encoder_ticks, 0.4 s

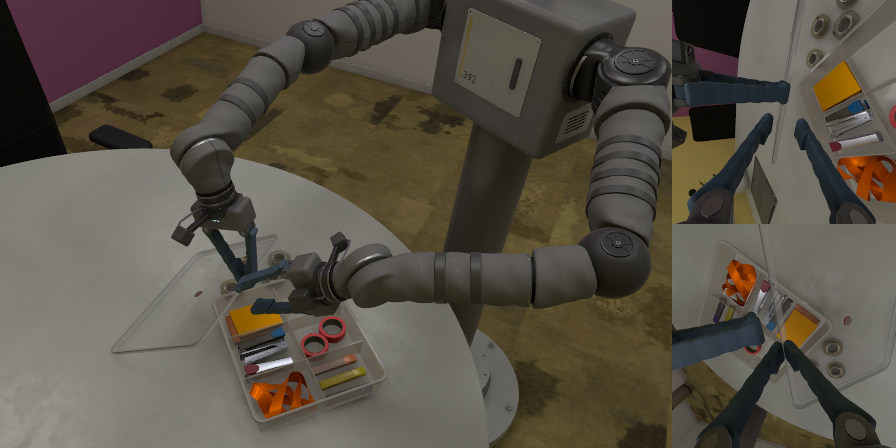R joints 89 -1 -111 31 -85 94 -32, 668 -7 155, -14 22 -97, 51 -82 -26, 0. L joints 71 38 -88 83 -87 29 -126, 686 50 164, 44 -71 -55, -29 47 -83, 35. Camera 1000 661 916, -47 -59 -65, -81 59 5
3056,2034,781,2403,1081,3117,1683,0,2853,2478,1049,2993,1053,2377,613,35

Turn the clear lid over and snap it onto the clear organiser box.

3057,2034,781,2403,1080,3117,1683,0,2821,2376,1064,2872,1074,2370,561,35
